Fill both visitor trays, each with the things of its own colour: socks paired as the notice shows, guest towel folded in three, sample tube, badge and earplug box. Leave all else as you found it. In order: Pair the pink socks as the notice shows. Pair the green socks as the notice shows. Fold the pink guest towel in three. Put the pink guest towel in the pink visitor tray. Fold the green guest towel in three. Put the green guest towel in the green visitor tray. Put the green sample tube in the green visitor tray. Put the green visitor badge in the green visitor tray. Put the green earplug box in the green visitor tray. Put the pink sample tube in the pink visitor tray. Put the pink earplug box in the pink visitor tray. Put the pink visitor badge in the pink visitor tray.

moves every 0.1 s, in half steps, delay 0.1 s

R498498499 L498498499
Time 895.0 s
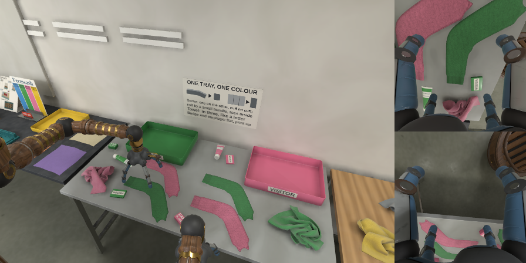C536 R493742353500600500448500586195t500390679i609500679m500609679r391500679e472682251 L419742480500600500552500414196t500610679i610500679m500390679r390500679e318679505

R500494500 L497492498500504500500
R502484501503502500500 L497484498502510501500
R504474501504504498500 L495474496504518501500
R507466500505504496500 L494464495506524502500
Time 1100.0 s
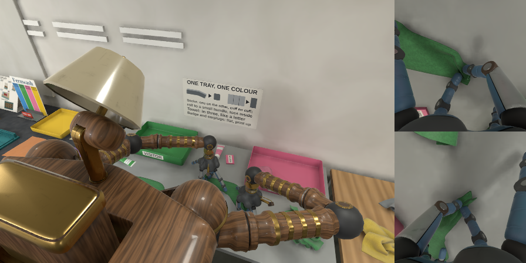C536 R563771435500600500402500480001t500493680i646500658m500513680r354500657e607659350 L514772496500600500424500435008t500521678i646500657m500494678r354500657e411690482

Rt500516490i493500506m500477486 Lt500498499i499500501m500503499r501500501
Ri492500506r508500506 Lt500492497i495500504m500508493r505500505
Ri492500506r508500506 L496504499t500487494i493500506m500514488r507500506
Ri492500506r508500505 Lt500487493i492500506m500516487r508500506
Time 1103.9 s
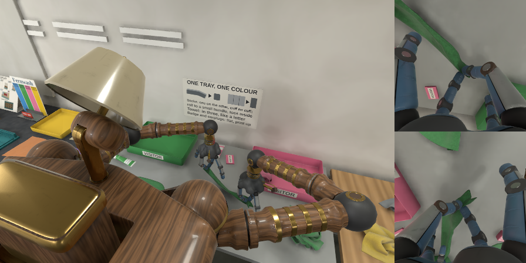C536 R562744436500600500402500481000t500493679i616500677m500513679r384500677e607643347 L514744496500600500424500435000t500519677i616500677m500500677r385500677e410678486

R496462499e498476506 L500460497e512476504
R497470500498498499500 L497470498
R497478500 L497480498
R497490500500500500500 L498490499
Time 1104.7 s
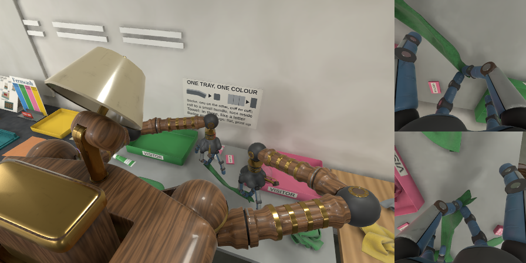C536 R562736436500600500402500480000t500493679i616500677m500513679r384500677e607637346 L515736496500600500424500435000t500519677i616500677m500500677r385500677e411673487

hold
hold
R484498501 L484498501
R470498503 L469498505
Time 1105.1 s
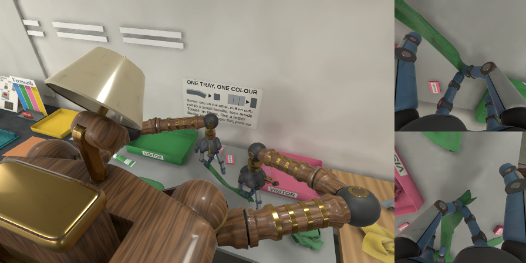C536 R562736436500600500402500480000t500493679i616500677m500513679r384500677e607637346 L515736496500600500424500435000t500519677i616500677m500500677r385500677e411673487

R456498506 L453498508
R446498510 L444498509e457502508
R437498512 L439500510499498502500e448504507
R436498510500498500500 L433500511e446506506
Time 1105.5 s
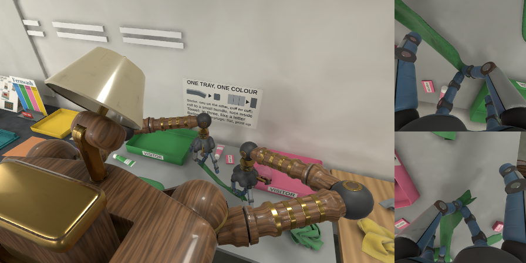C536 R552736438500600500402500480000t500493679i616500677m500513679r384500677e606638352 L504736498500600500424500435000t500519677i616500677m500500677r385500677e402674488

R436498510 L431500510e440508504
R433498511 L431498510500498500500e442508502
R433498511 L433498511e443506501
R433498511 L433498511e444506499
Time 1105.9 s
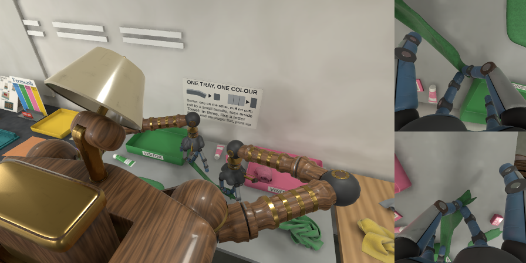C536 R538736441500600500402500479000t500493679i616500677m500513679r384500677e604638364 L490736501500600500425500434000t500519677i616500677m500500677r385500677e388675490

R433498511 L433498511497498500500e445506497
R433498511502498501500 L433498511e445508495
R433498511 L432498512e443504493
R433500511 L433500511e444504492
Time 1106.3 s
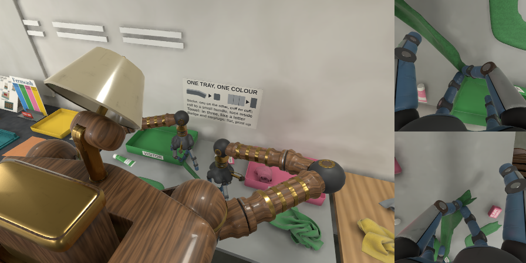C536 R523736444500600500402500479000t500493679i616500677m500513679r384500677e600639376 L475736503501600499425500433000t500519677i616500677m500500677r385500677e374677489

R433500511 L431500510502498501500e445504490
R433498511499498502500 L431498510e448502490
R435498512 L433498511499498502500e445502487
R436498510 L433498511e446502486
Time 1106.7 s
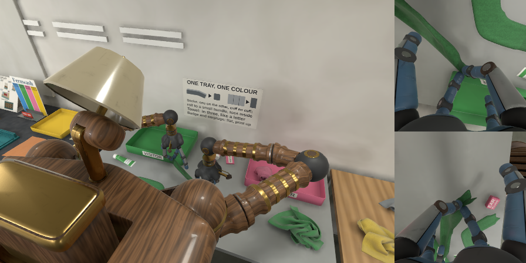C536 R509736447500600500403500478000t500493679i616500677m500513679r384500677e594641390 L460736506500600500426500433000t500519677i616500677m500500677r385500677e360677487

R434500509 L433500511499498502500e447502484
R434500509 L434500509
R436498510e456502557 L436498510500498500500
R436498510502498501500 L435498512
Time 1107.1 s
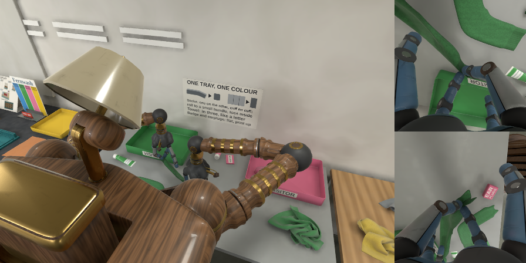C536 R494736450500600499403500478000t500493679i616500677m500513679r384500677e586643403 L446736509500600500427500432000t500519677i616500677m500500677r385500677e347678483

R436498510 L433498511
R436498510 L434498509499498502500e454496479
R436500510 L437498509e452494478
R437500509500498500500 L437498509e458500477
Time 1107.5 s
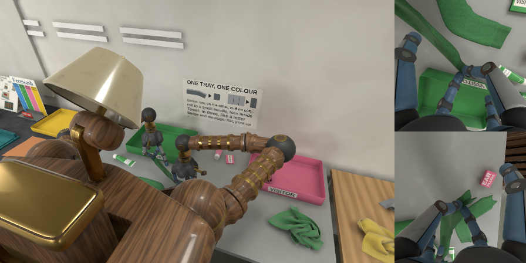C536 R480736453500600500403500477000t500493679i616500677m500513679r384500677e576643415 L431736512500600499428500431000t500519677i616500677m500500677r385500677e335678478

R445498507 L444498509e464502479
R454498506 L453498508502498501500e468496482
R466500503 L465498504
R479498502 L477496501
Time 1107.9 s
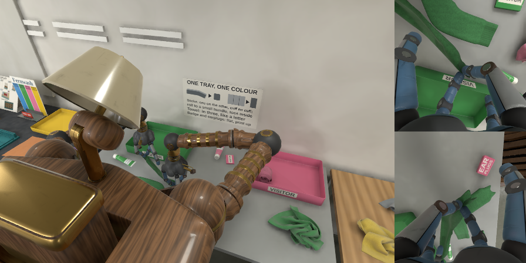C536 R468736455500600499403500476000t500493679i616500677m500513679r384500677e566644424 L419736514500600500428500430000t500519677i616500677m500500677r385500677e325678472

R490498500 L490498500
L498498499
hold
hold
hold
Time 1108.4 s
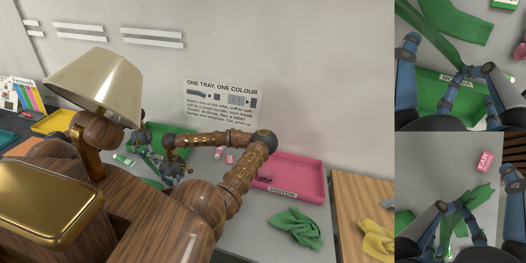C536 R466736455500600500403500476000t500493679i616500677m500513679r384500677e564645426 L417736515500600500428500430000t500519677i616500677m500500677r385500677e323678471

R502498497
R504498495 L504498495
hold
hold
hold
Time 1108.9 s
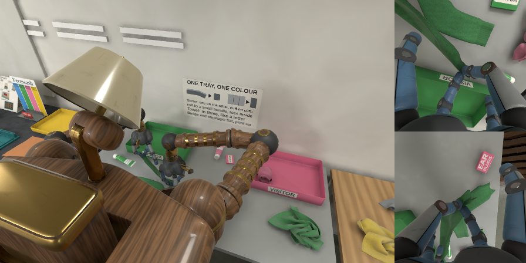C536 R466736455500600500403500476000t500493679i616500677m500513679r384500677e564645426 L417736515500600500428500430000t500519677i616500677m500500677r385500677e323678471

L501498498
hold
R501502498 L502500497
R502508497501500498500 L502506497
R502516497 L502516497
R501522498 L501522498
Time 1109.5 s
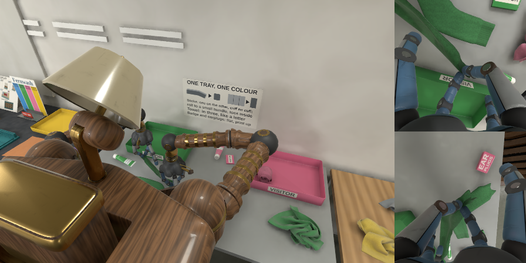C536 R466737455500600500403500476000t500493679i616500677m500513679r384500677e564645426 L417737515500600500428500430000t500519677i616500677m500500677r385500677e323678471

R500528497 L501526496
R497530493e494514505 L496528492
R493528490 L491526489
R487522483 L486522482
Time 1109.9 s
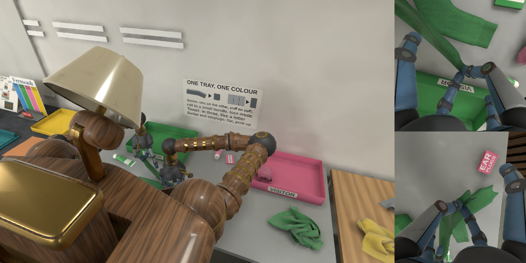C536 R466744455501600500403501476000t500493679i616500677m500513679r384500677e563649427 L416744514500600500428500430000t500519677i616500677m500500677r385500677e323682470

R482520480 L482520480
R481518479 L481516479500498500500
R481518479 L481516479
R481518479 L481516479
